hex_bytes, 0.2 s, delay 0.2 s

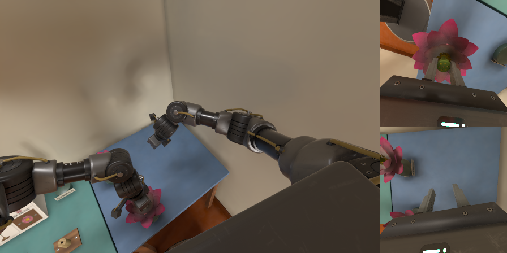R -156 670 461, -32 91 28, 65 0 76, 44. L -198 738 208, 0 100 0, -70 0 71, 29. Base. Head -24 50. Camera 1636, 0 77 64, 100 0 0

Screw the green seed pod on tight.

80080080080080080099C8018048027F0805D3CFFB800800800800800
